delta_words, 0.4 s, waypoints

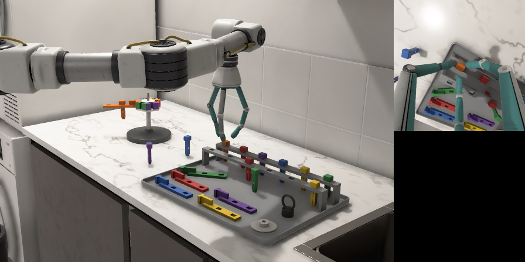R 84 498 1494, 0 100 0, 68 0 -73, 32, tips 0 -23 199, 19 11 200, -19 11 200. Base. Camera 588, 0 31 95, 100 0 0

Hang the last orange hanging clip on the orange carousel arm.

R down 14 cw 1 close 2t500503500i497499500m502499500 B500500500
